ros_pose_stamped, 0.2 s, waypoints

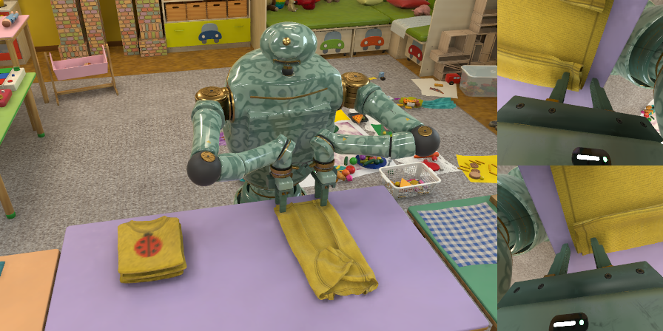R 312 -61 756, 5 0 -100, 100 0 5, 40. L 314 79 756, 6 -1 -100, -100 -1 -6, 40. Base. Camera 1423 -425 1683, -81 19 -55, 23 97 -1
right_pose: {position: {x: 0.3121, y: -0.0611, z: 0.7560}, orientation: {x: 0.707, y: 0.707, z: 0.017, w: 0.017}}
right_gripper: {position: 0.0399}
left_pose: {position: {x: 0.3135, y: 0.0794, z: 0.7556}, orientation: {x: -0.710, y: 0.703, z: -0.023, w: 0.019}}
left_gripper: {position: 0.0400}
base: {forward: 0.0000, left: 0.0000, turn_left: 0.000}

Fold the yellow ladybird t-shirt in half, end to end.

right_pose: {position: {x: 0.3161, y: -0.0612, z: 0.7551}, orientation: {x: 0.707, y: 0.707, z: 0.026, w: 0.027}}
left_pose: {position: {x: 0.3175, y: 0.0795, z: 0.7547}, orientation: {x: -0.710, y: 0.703, z: -0.033, w: 0.028}}
left_gripper: {position: 0.0401}
